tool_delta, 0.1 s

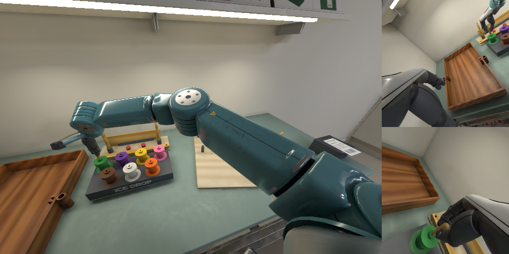R -374 355 368, -5 100 2, -73 -5 68, 4, tips 15 38 124, 24 58 126, 6 56 125. L -485 188 -103, 0 100 0, 62 0 -79, 96, tips 15 12 123, 21 -106 124, 4 -106 125. Base. Head -38 33. Camera 503, 0 54 84, 100 0 0

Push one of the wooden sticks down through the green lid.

R500500511500500500496t501510496i499494498m500496498 L500500500
